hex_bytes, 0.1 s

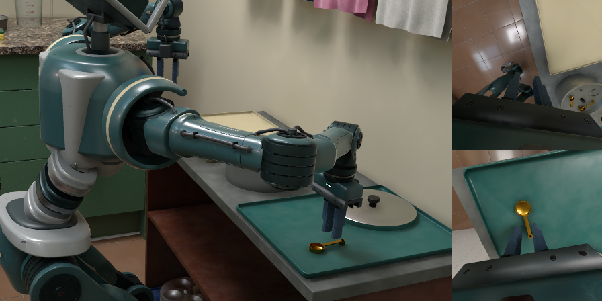R 265 633 1259, 0 100 0, -48 0 88, 22. L -135 471 1796, 1 100 0, 99 -1 -12, 27. Base. Camera 1441, 2 35 94, 100 -6 0

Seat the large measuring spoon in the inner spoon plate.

7FF80A8687FF8007E3CD3800800800800800800C01800800800
